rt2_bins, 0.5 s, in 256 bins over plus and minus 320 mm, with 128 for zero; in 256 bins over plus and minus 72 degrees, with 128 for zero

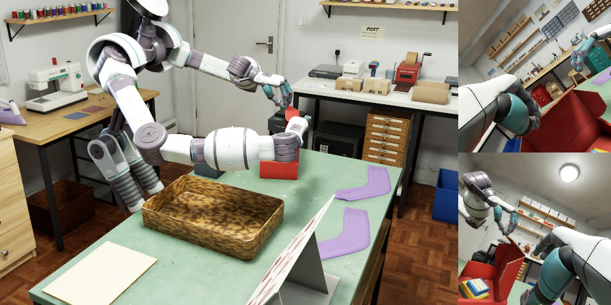R 817 -217 222, -1 73 -68, 21 67 71, 86, tips 22 5 153, 30 110 155, 6 111 154. L 715 9 275, 45 8 -89, -89 4 -44, 0, tips 20 -50 152, 30 -63 154, 6 -62 153. Base. Camera 1056 -1731 843, -29 87 -41, 95 32 0

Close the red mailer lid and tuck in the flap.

0 128 128 128 128 128 128 71 128 128 128 128 128 128 128 128 128 126 128 110 135 100 128 255 128 128 128 128 128 128 128 128 128 128 128 128
